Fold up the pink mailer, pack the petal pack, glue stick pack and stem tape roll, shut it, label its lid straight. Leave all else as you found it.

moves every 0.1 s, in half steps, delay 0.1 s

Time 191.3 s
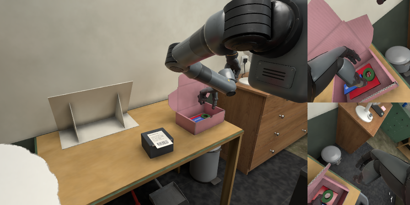C524 R603589521471594481579534551026t516526624i525568625m506568625r487541566e675506485 L575617500499600502556502417062t517493623i527415624m506414625r487459566e520535428

L505490493
hold
hold
hold
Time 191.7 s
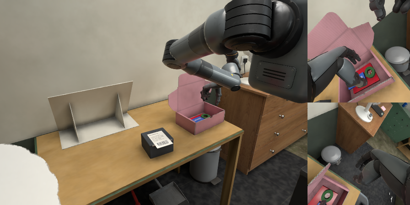C524 R603589521471594481579534552026t516526624i525568625m506568625r487541566e675506485 L576612497499600502556502417062t517493623i527415624m506414625r487459566e519533428

R493476504498508501500t500498500i500502500m500502500 L483450480497510502500t500498500i500502500m500502500
R486456508498518501500t500497500i500503500m500503500 L465404460495520503500t500492500i499508500m500507500e427436478
R482460508498526501500 L453402451493528504500t500487500i499512500m500512500e418426467
R483476507497530499500 L448424447490534506500t500488500i499511500m500512500e425432458
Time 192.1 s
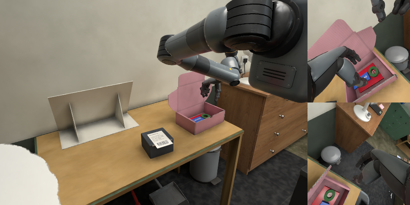C524 R602583523469594483582535544030t516524624i526570625m506570625r487541566e674505486 L572599492498600500548501412053t517488624i527420624m506419625r487459566e507523424

R486488508496532500500 L445446446486548508500t500491500i500505500m500505500e427434446
R487492510496532500500 L445460446483562510500t500498500i500503500m500504500e430432436
R489496509496532500500 L444472444482568513500t500498500m500502500e439434431
R488496507497534502500 L443480445483570510500i500502500m500503500
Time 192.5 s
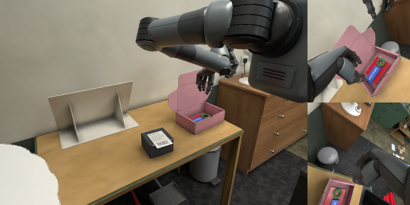C524 R599581524466593487590536525032t516523624i526571625m506571625r487541566e670506487 L561589482491599493518495402035t517479624i526428624m506427625r487459566e495513415

R487498505498534501500 L445490453484570509500t500499500i500501500m500501500
R487500505497534499500 L449496460486570508500
R487500510496534500500 L451498468488570507500m500499500e484442453
R487500510496532500500 L453500474488570507500e493442465
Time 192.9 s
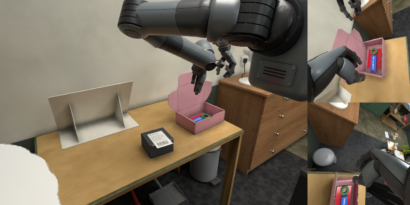C524 R596580526463593494593537501032t516523624i526571625m506571625r487541566e666507488 L549586472479597490467484407032t517478624i526429624m506430625r487459566e485501401

R489500509496532500500 L456500480488570507500
R486498508497534499500 L460500484490570506500
R487500505496534498500 L462500490491570505500
R486500508495532499500 L463500496493570504500
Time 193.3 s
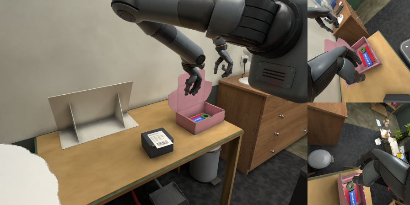C524 R593580528462593500590537476032t516523624i526571625m506571625r487541566e661510489 L540587467471596496426475437032t517478624i526429624m506429625r487459566e485489395

R486500508495532499500 L463500503493572504500
R486500508496532498500 L462500511495572503500
R486500508496532498500 L468500516495572503500
R486500508495534499500 L472502519496572500500
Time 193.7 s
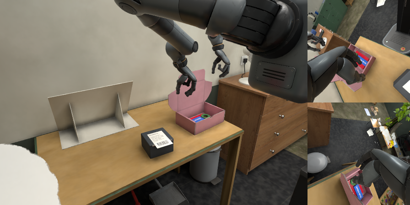C524 R590581530464593505582534454032t516523624i526571625m506571625r487541566e656512490 L532586468471595508405472483032t517478624i526429624m506429625r487459566e486487397

R486502508495534499500 L475502524497572499500
R488504507496532498500 L474502531500572500500e511528535
R486506508496532498500 L473504537502572499500e516524539
R484512509495532499500 L471504545501572497500e522532550
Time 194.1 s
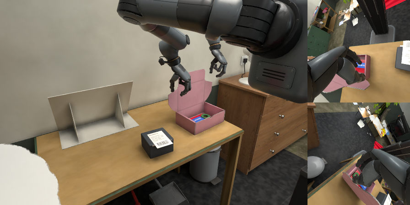C524 R587581532468594510568531434032t516523624i526571625m506571625r487541566e651514490 L526587474479595521410473534032t517478624i526429624m506429625r487459566e487493403

R481524511495530499500 L464500565503570498500e532532558
R482532513496526498500 L458496575503564498500
R486524508499516498500 L473496553502540499500
hold
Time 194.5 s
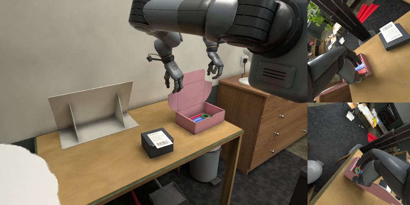C524 R584586534472595513551526418032t516523624i526571625m506571625r487541566e642519489 L519587489497595530440474576032t517478624i526429624m506429625r487459566e495501416

hold
hold
L499498498
R501502502
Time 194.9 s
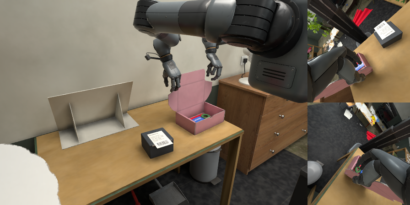C524 R583587534473595514550527418032t516523624i526571625m506571625r487541566e642519489 L519586489497595530442474577032t517478624i526429624m506429625r487459566e496501416

R500504504 L498502504
hold
hold
hold
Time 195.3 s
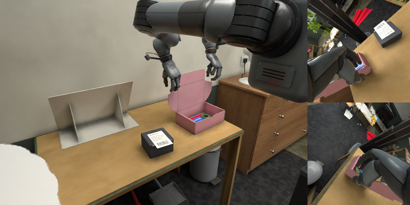C524 R583587535472595514550526418032t516523624i526571625m506571625r487541566e642519489 L518587490497595530442474577032t517478624i526429624m506429625r487459566e496501416

hold
Re499516498
R498500501e499528494
Re498532492
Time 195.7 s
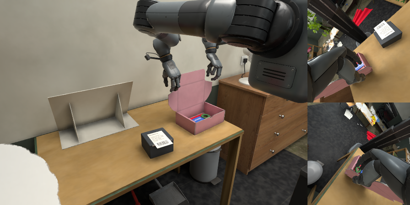C524 R583587535472595514550527418032t516523624i526571625m506571625r487541566e642520489 L518587490497595530442474577032t517478624i526429624m506429625r487459566e496501416

R500500500500500500500e496528493 L500500500
Re496528493
Re496524493
Re495526491
